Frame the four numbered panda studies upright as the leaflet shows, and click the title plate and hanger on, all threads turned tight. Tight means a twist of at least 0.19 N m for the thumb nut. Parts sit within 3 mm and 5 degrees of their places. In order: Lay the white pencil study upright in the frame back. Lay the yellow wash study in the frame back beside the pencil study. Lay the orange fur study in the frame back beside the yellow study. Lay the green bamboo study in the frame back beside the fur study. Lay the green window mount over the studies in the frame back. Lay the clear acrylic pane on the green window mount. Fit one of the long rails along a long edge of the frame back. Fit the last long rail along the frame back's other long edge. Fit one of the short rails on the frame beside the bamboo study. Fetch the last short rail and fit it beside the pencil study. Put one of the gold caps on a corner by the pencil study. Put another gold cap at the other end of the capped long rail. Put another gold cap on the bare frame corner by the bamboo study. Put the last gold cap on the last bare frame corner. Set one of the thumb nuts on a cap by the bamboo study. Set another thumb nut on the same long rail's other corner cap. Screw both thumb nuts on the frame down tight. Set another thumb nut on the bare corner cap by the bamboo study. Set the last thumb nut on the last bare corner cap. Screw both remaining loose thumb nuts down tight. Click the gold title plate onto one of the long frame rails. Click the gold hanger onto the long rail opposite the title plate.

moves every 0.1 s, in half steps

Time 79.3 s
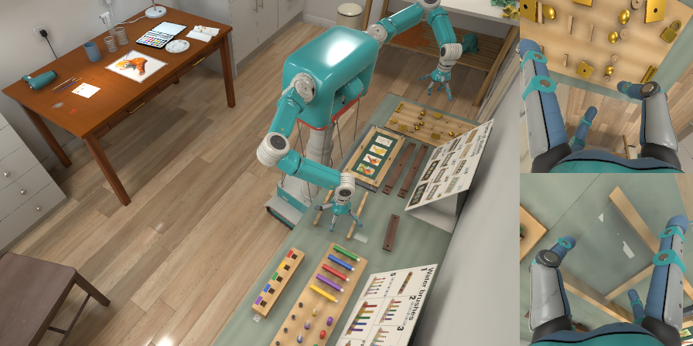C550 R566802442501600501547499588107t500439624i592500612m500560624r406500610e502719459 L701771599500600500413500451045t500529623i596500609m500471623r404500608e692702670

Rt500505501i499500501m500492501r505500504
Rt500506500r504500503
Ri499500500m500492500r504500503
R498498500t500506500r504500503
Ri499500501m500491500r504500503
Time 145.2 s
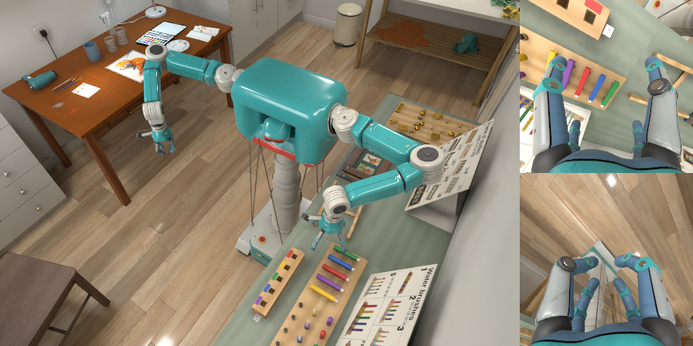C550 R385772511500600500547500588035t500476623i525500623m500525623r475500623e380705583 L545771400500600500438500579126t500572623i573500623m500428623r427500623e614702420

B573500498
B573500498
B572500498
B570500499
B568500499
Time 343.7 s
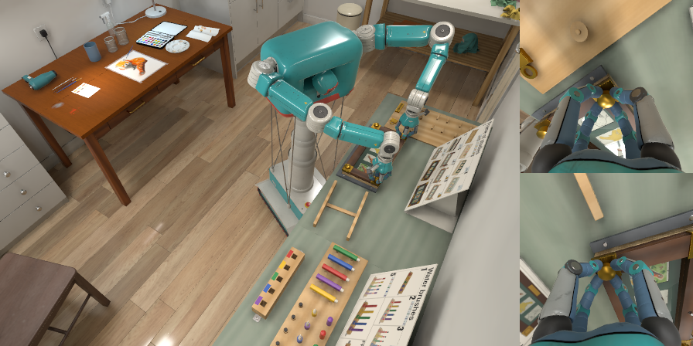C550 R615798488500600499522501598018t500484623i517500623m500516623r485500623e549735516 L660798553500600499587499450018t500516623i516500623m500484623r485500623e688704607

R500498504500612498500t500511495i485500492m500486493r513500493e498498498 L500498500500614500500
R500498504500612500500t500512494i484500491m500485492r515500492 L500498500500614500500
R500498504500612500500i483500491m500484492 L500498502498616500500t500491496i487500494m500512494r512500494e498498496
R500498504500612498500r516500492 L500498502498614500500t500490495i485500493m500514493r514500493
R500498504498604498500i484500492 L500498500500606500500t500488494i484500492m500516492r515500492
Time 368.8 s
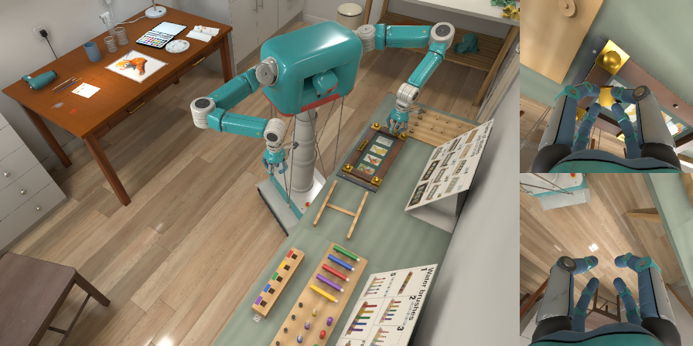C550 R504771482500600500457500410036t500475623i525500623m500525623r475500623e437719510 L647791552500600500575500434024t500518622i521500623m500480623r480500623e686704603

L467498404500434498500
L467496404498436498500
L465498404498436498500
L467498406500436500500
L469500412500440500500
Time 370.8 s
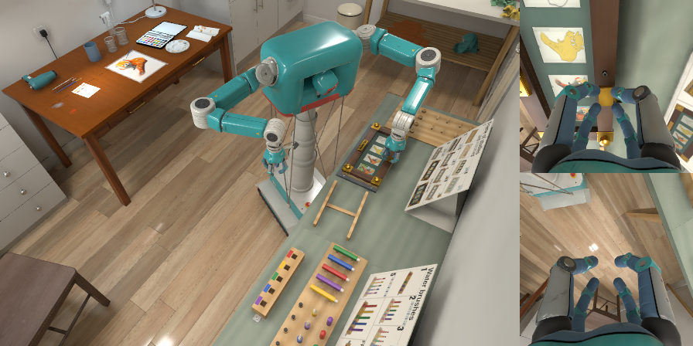C550 R504771482500600500457500410036t500475623i525500623m500525623r475500623e437718510 L633794514500600500598500518024t500518622i521500623m500480623r480500623e666713573

L514500526498502502500
L518500530498502502500
L514502524498502502500
L508502514
L504502508
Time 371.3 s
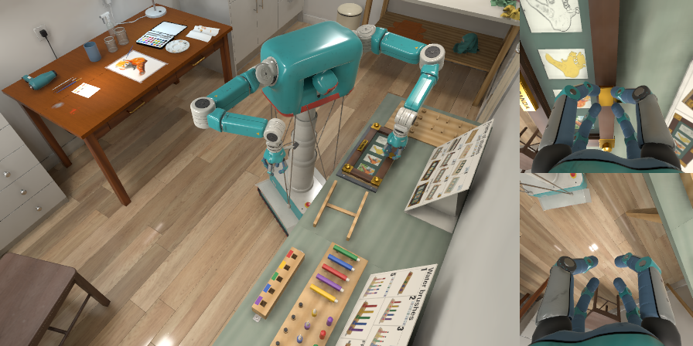C550 R504771482500600500457500410036t500475623i525500623m500525623r475500623e437718510 L637795520499600499599501516024t500518622i521500623m500480623r480500623e671712578

L502502504
L500504502
L498504500
L498506500
L500508502
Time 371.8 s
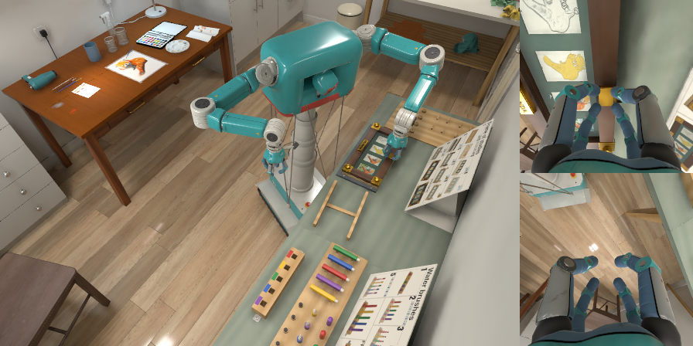C550 R504771482500600500457500410036t500475623i525500623m500525623r475500623e437718510 L637797520499600499599501516024t500518622i521500623m500480623r480500623e671713578

L500508502
L500510502
L500514502t500492497i487500495m500514494r513500494
L500518502t500491496i485500494m500515493r515500493
L500520502i484500493m500516492r516500492
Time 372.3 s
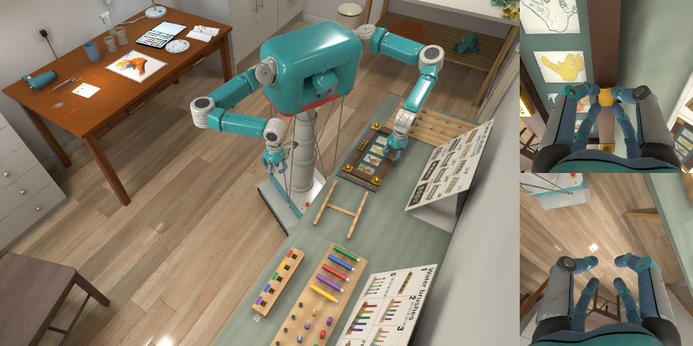C550 R504771482500600500457500410036t500475623i525500623m500525623r475500623e437718510 L637798520499600498599501517024t500518622i521500622m500480623r480500623e671714578

L500522502
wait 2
L500518502
L500514502
L500508502
L500500502
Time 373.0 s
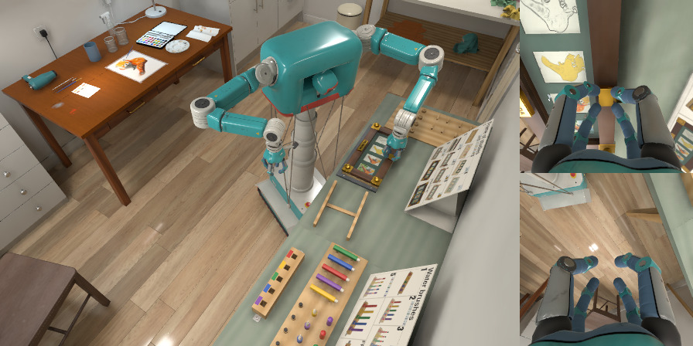C550 R504771482500600500457500410036t500475623i525500623m500525623r475500623e437719510 L637798520499600499599501516024t500518622i521500622m500480623r480500623e671714578

L500496502
L500494502
Lt500494497i489500495m500511495r511500495
Lt500493497i488500495m500513494r512500494
Lt500492496i486500493m500514493r514500493
Lt500491496i484500493m500516493r516500493
Li485500493
Lt500495497i489500495m500511495r510500495
L500494502t500503500i499500499m500501499r501500499
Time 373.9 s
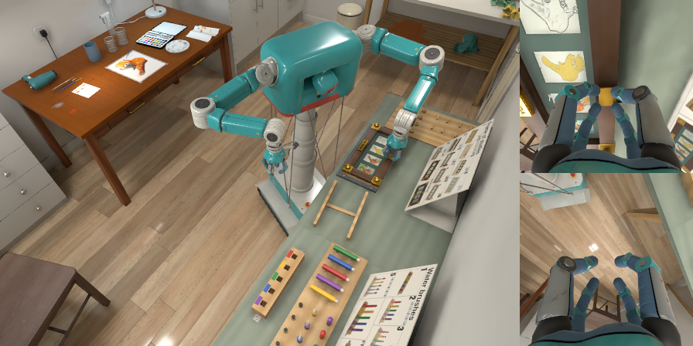C550 R504771482500600500457500410036t500475623i525500623m500525623r475500623e437718510 L637797520499600499599501516024t500518622i521500623m500480623r480500623e671714578

Lt500509501i505500500m500494500r494500500
Lt500510501i506500500m500493500r493500500
Lt500506501i506500501r493500501
Lr497500500
Lm500499500r499500500
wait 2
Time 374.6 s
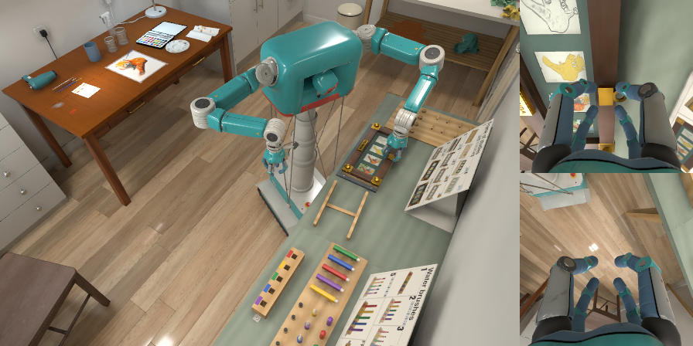C550 R504771482500600500457500410036t500475623i525500623m500525623r475500623e437718510 L637797520499600499599501516040t500527623i527500623m500473623r474500623e671714578

hold
L500488502t500502500i501500500m500498500r498500500
L498478502e500482502
L496464506t500501500i501500500m500499500
L494452512t500504500i504500500m500496500r496500500
L488444528t500512500i513500500m500488500r488500500
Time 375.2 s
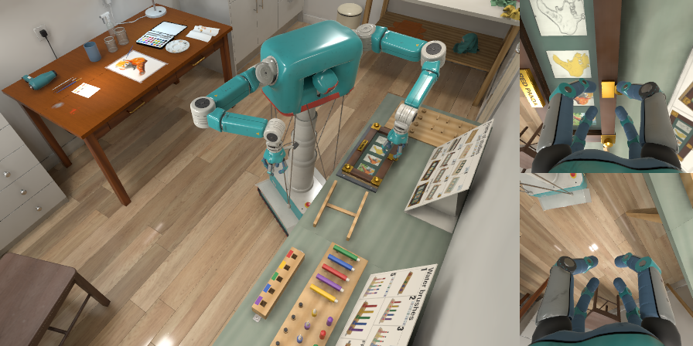C550 R504771482500600500457500410036t500475623i525500623m500525623r475500623e437718510 L636792521499600499599501516043t500528623i528500623m500472623r472500623e672708579

L478440542t500513500i513500500m500487500r487500500
L469436554t500509500
L467436562500500502500
L467438562
L469444558
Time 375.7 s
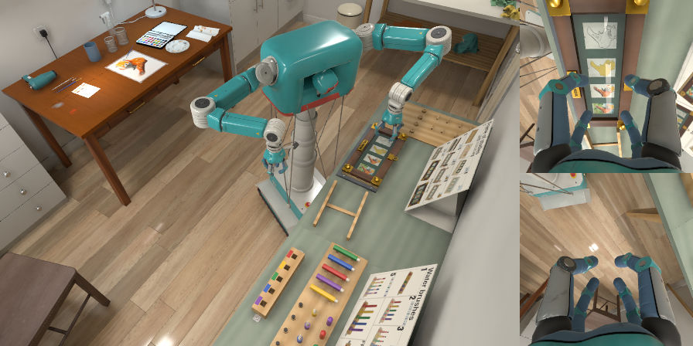C550 R504771482500600500457500410036t500475623i525500623m500525623r475500623e437718510 L630775534498600498599502516069t500541623i541500623m500459623r459500623e676697588

L476456544
L484470528
L492486514
hold
hold
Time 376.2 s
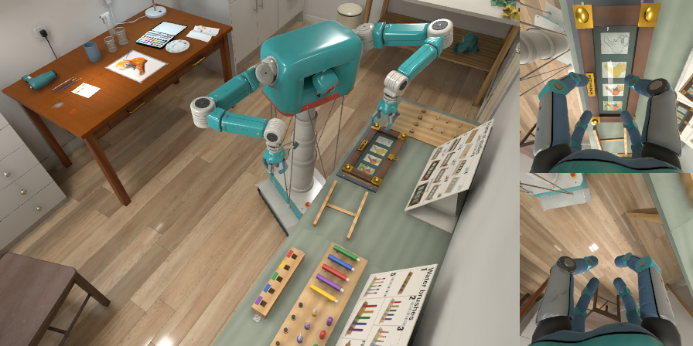C550 R504771482500600500457500410036t500475623i525500623m500525623r475500623e437718510 L625767542498600498599502516070t500542623i541500623m500459623r459500623e677692591

hold
hold
hold
hold
hold
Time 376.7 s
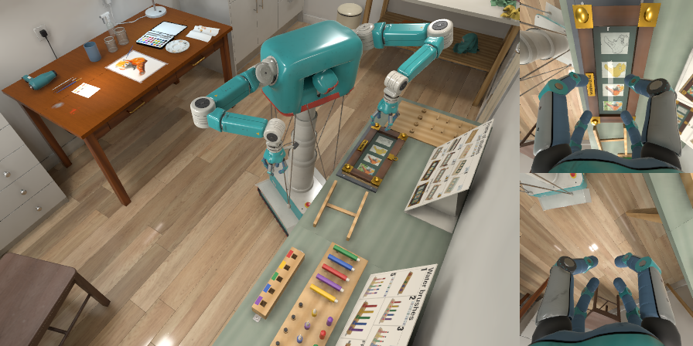C550 R504771482500600500457500410036t500475623i525500623m500525623r475500623e437718510 L625767542498600499599502516070t500542623i541500623m500459623r459500623e677693591

hold
hold
hold
hold
hold
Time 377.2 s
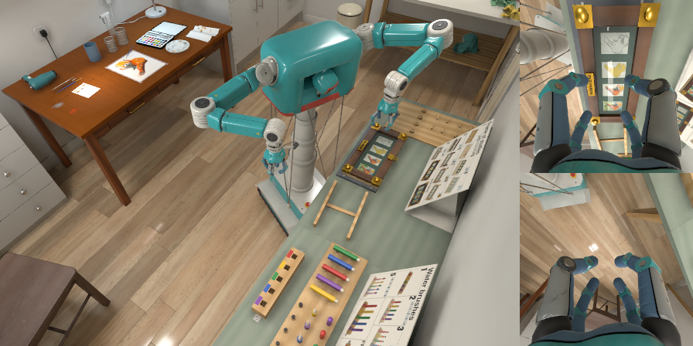C550 R504771482500600500457500410036t500475623i525500623m500525623r475500623e437718510 L625767542498600499599502516070t500542623i541500623m500459623r459500623e677693591

done
